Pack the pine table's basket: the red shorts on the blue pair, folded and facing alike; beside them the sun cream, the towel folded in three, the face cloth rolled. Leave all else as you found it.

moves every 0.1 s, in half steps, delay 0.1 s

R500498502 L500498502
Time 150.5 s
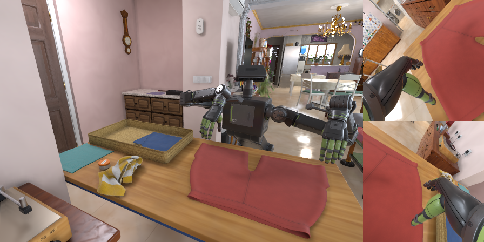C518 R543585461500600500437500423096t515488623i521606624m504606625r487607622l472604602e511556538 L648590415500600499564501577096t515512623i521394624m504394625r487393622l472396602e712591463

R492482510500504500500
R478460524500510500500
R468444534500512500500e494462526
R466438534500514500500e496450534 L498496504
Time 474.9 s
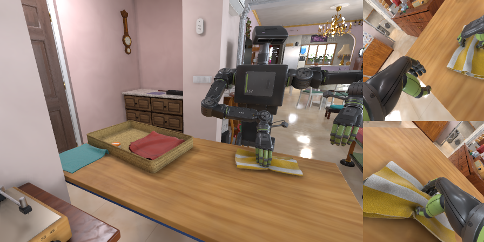C518 R608618448503600497470498405045t516521624i521579625m504584625r487584621l473582611e542561502 L661577419500600500579500561040t515481624i521425625m504426625r488425621l473423609e744518473

Rt501513497i500487498m500489499r500488500l499491498
R498504504t500510498i500490499m500491500r500491500l500494499
Ri500492499m500493500r500493500l500494499
Rt500503500i500494500r500494500l500495500
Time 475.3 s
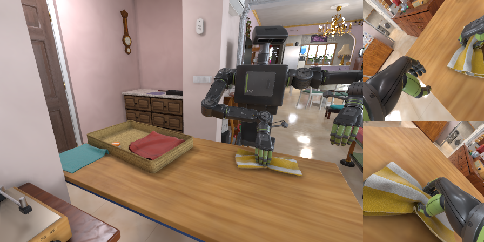C518 R607618448503600497470498405022t516532622i521567624m504571624r487570621l472571609e542561502 L661577419500600500579500561040t515481624i521425625m504426625r488425621l473423609e744518473

Rt499500501i500496500r500494500l500495500
R498504502t499498501r500495500l500496500
Rt499498501m500498501r500495500l500496500
Rt499497501i500498500
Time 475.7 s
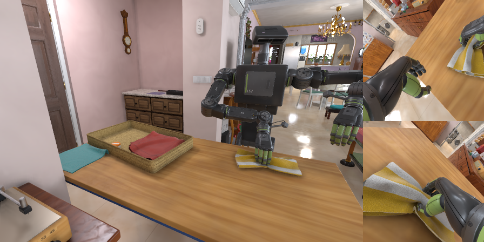C518 R607618448503600496470497405021t516531623i521566625m504568624r487565622l472565609e542561502 L661577419500600500579500561040t515481624i521425625m504426625r488425621l473423609e744518473

Rt499497501
Rm500499500r500497500l500499500
Rm500499500l500499500
Rt500503500i500496500m500498500
Rt500509498i500493498m500496499r500497499l500499500
R500504506t501517495i500489497m500494498
Rt501517495i500489497m500493498r500497499l500498500
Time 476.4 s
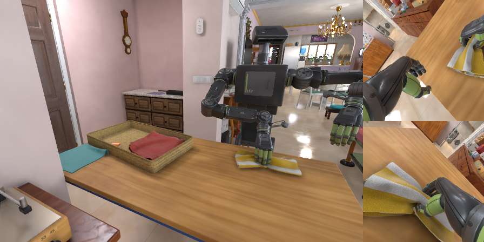C518 R607618448503600497470498405020t516530623i521564625m504565625r487562622l472562609e542561502 L661577419500600500579500561040t515481624i521425625m504426625r488425621l473423609e744518473

hold
R498502504i499490497r501497500
Rt501516495i499489497r501497500l500499500
Rm500495499r500497500
R498504502r500497499l500499500
Ri500489497m500494499r500496499l500498500
hold
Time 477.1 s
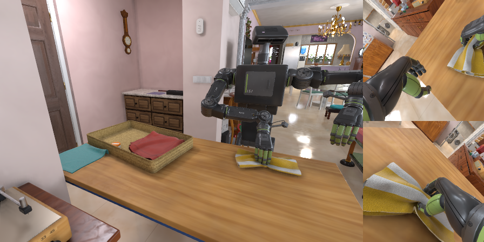C518 R608618448503600497470498405015t516532623i521562625m504562625r487559622l472559609e542561502 L661577419500600500579500561040t515481624i521425625m504426625r488425621l473423609e744518473

Rt501517494i500488496
hold
Rm501494498
hold
Rt501518495
hold
R500500504r500497499l501499500
R500492504t501518494i499488496m500494498r500496499
R500486504
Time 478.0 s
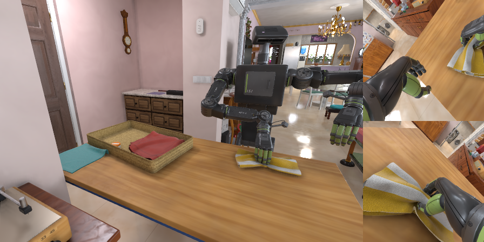C518 R607618448503600497470498405014t516532624i521561625m505561625r487559622l472558609e542561502 L661577419500600500579500561040t515481624i521425625m504426625r488425621l473423609e744518473

R498482502498500502500t501518494l500499500
R498474502
R498460502i499487496
R496450502
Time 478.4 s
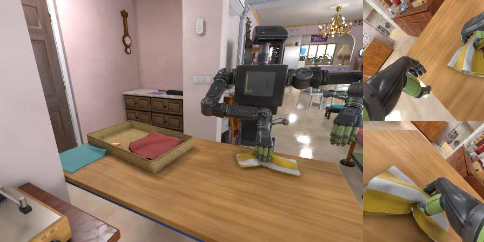C518 R607613448502600496470497405014t516532624i521561625m504561625r487557622l473557609e541560502 L661577419500600500579500561040t515481624i521425625m504426625r488425621l473423609e744518473

R494448502e494474490
R496448502t501519494m500494498r501497500e494472488
R498450502e498474488
R498448502l500499500e496476490
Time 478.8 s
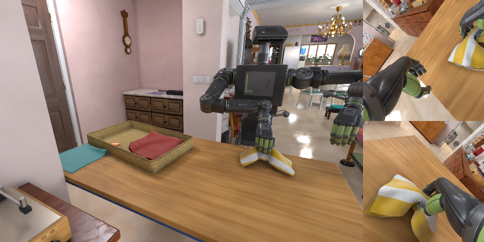C518 R607603448502600496470497405014t516532624i521561626m504561626r487557622l473557609e540555500 L661578419500600500579500561040t515481624i521425625m504426625r488425621l473423609e744518473

R496448502m500493497r500497499e496476492
R496460502e498482494
R498480502
hold
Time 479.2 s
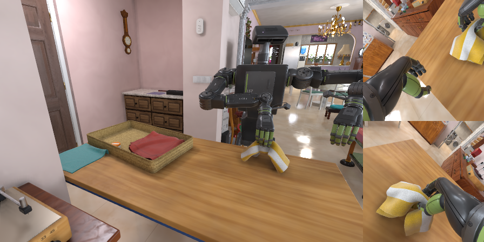C518 R606594448502600496470497405014t516532624i521561626m504561626r487556623l472556609e539550498 L661577419500600500579500561040t515481624i521425625m504426625r488425621l473423609e744518473

hold
hold
hold
hold
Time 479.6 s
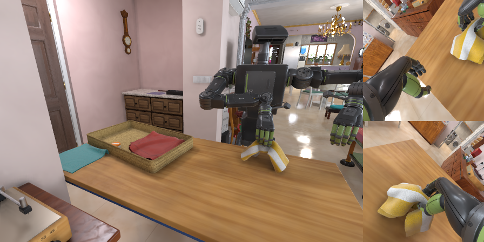C518 R606594448502600496470497405014t516532624i521561626m504561626r487556623l472556609e539550498 L661577419500600500579500561040t515481624i521425625m504426625r488425621l473423609e744518473

hold
hold
hold
hold
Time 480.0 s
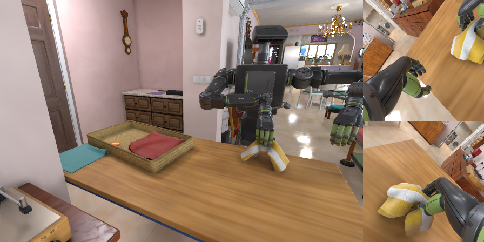C518 R606594448502600496470497405014t516532624i521561626m504561626r487556623l472556609e539550498 L661577419500600500579500561040t515481624i521425625m504426625r488425621l473423609e744518473

hold
hold
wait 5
R486476506500494500500 L496496504500504500500
R472454510500490500500 L490494506
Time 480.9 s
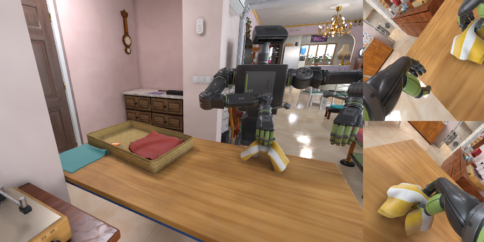C518 R606594448502600496470497405014t516532624i521561626m504561626r487556623l472556609e539550498 L661577419500600500579500561040t515481624i521425625m504426625r488425621l473423609e744518473

R464444512500488500500 L488492506498504500500
R462448514502486502500 L486492508498506500500
R454458516502480500500i500486495 L476494514500510500500
R444468518500472498500e432472550 L466496522500514500500
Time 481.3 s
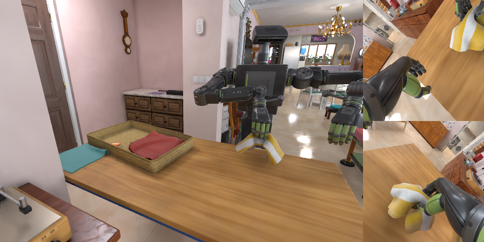C518 R599584450501600497479497402013t517532624i521561626m504560625r487556622l472556609e530544502 L659576420500600499581500558040t515481624i521425625m504426625r488425621l473423609e744519472

R436474520500470498500e424472564 L458494524500516500500
R434474520500470498500 L456492526500518500500
R436476520500470498500t498519493 L458494524500518500500
R436476518500470498500i499486496 L460496524500516500500
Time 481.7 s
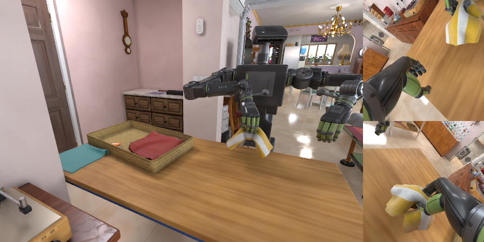C518 R586578454503600498500498400013t519533624i521561626m504560625r487555622l472556609e516539515 L651576425500600500588500548040t515481624i521425625m504426625r488425621l473423609e741525468

R438474518500470496500 L460494524500516500500
R436474520500472496500 L460494524500516500500
R436476520500472498500t497520493m501494498r500498500l500499500 L460494524500516500500e476524472
R436476520500470498500 L458494524500516500500
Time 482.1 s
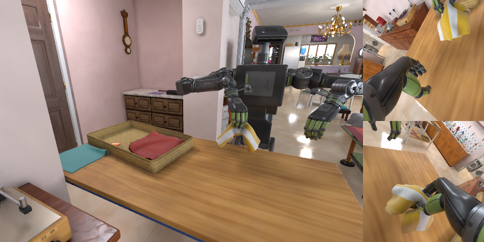C518 R572573458505600498522497402012t521533624i521561626m504559625r487554622l472556609e505535531 L643575429500600500593500537040t515481624i521425625m504426625r488425621l473423609e737531462

R436482520502468496500i500486495 L458496524500516500500
R434490518502468496500m500494498l500499500 L460496526500514500500
R434494518502470496500 L460496524500514500500
R436494520502470496500 L460496524500514500500
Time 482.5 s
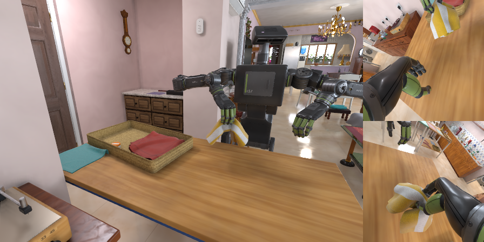C518 R558569462508600501543497410012t523533624i521561626m504558625r487553622l472555609e500532545 L634574434500600500597500526040t515481624i521425625m504426625r488425621l473423609e730537456

R436494520504468496500t495521493i499486495 L460496524500514500500
R436494520504468498500e496496520 L460496526500514500500
R436494520502468498500r500499499e498494510 L462496526500514500500
R438494520502468496500i500485495m500495498l500499500 L462494524500514502500
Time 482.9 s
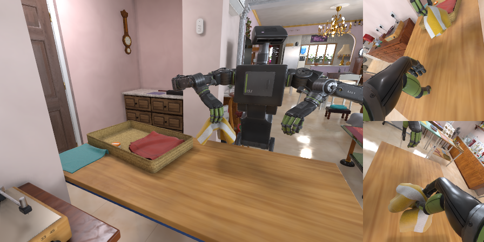C518 R544569466510599505562498422010t524533624i520560626m504557625r487553622l472554609e499532552 L625574439500600500599500515040t515481624i521425625m504426625r488425621l473423609e722542450

R438494520504468496500 L460496524500514502500
R442494518502470498500r500499500 L464498522500512500500
R464494512502480498500m501495498 L478496514
R490496504i500485495 L494496506500502500500
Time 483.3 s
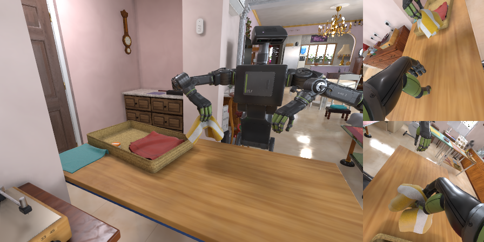C518 R531568470511599509578497438010t525534624i520560626m503556625r487552621l472553609e499532552 L616574444500600500600500505040t515481624i521425625m504426625r488425621l473423609e713546445

Rt492521493
hold
Rm500495498
Rt492521492i499484495r500499500l500499500
